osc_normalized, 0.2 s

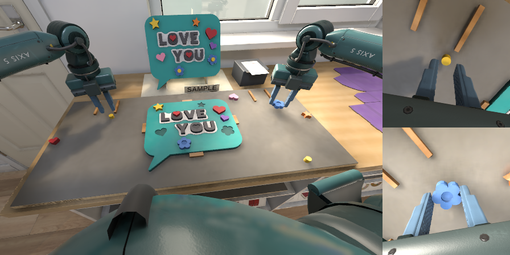R 429 -443 52, 0 0 -100, -58 -82 0, 39. L 554 137 61, 0 0 -100, 8 -100 0, 23. Base. Head -16 48. Camera 105 -22 391, 64 -19 -74, -28 -96 0

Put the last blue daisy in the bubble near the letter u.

[-0.046, 0.197, 0.073, 0.000, -0.003, -0.182, 0.44, 0.000, 0.000, 0.000, 0.000, 0.000, 0.000, 0.58, 0.000, 0.000, 0.000, 0.000, 0.000]
